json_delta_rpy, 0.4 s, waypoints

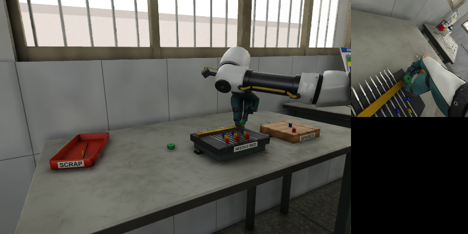R 406 -437 72, 1 0 -100, -11 -99 0, 18, tips 17 30 124, 24 64 125, 7 62 125, -10 42 56, -22 42 51. Base. Camera 238 292 267, 49 -84 -23, -87 -49 -4

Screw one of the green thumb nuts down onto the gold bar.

{"arm": {"position": {"x": 0.3, "y": -0.5, "z": 0.5}, "rotation": {"roll": -0.1, "pitch": 0.3, "yaw": -14.6}, "grip": 0.25, "thumb": {"thumb_x": 0.5, "thumb_y": -4.0, "thumb_z": 0.4}, "index": {"index_x": -0.3, "index_y": 4.1, "index_z": 0.0}, "middle": {"middle_x": 0.5, "middle_y": 4.0, "middle_z": 0.1}, "ring": {"ring_x": 0.0, "ring_y": -0.8, "ring_z": 0.0}, "little": {"little_x": 0.7, "little_y": -0.9, "little_z": 0.6}}, "base": {"forward": 0.1, "left": 0.0, "turn_left": 0.0}}
